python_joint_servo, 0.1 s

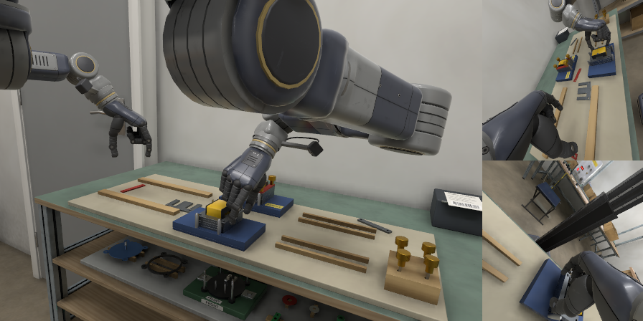R joints 22 77 -91 74 114 -98 -131, 398 -52 65, 0 24 -97, -100 0 0, 32, tips 15 14 124, 15 77 125, 7 43 73, -10 40 65, -22 39 59. L joints 84 90 -92 102 112 -57 -38, 435 299 145, 0 0 -100, -64 77 0, 46, tips 15 -5 125, 15 -88 125, 6 -44 74, -10 -40 66, -22 -39 60. Torso joints 561. Base. Camera -157 -336 329, 86 45 -23, 47 -88 4
right.servo_j([0.384, 1.340, -1.597, 1.293, 1.997, -1.713, -2.282])
right.gripper.move(0.032)
right.move_thumb(0.015, 0.014, 0.124)
right.move_index(0.015, 0.077, 0.125)
right.move_middle(0.007, 0.043, 0.073)
right.move_ring(-0.010, 0.040, 0.065)
right.move_little(-0.022, 0.039, 0.059)
left.servo_j([1.460, 1.571, -1.602, 1.784, 1.950, -1.003, -0.670])
left.gripper.move(0.046)
left.move_thumb(0.015, -0.005, 0.125)
left.move_index(0.015, -0.088, 0.125)
left.move_middle(0.006, -0.044, 0.074)
left.move_ring(-0.010, -0.040, 0.066)
left.move_little(-0.022, -0.039, 0.060)
torso.move(0.561)
base.move(0.000, 0.000, 0.000)

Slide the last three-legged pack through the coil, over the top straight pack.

right.servo_j([0.370, 1.338, -1.593, 1.286, 1.996, -1.710, -2.276])
right.gripper.move(0.037)
right.move_thumb(0.015, 0.011, 0.124)
right.move_index(0.015, 0.082, 0.125)
right.move_middle(0.007, 0.044, 0.074)
right.move_ring(-0.010, 0.040, 0.066)
right.move_little(-0.021, 0.039, 0.060)
left.gripper.move(0.045)
left.move_middle(0.006, -0.043, 0.074)
left.move_little(-0.021, -0.039, 0.060)
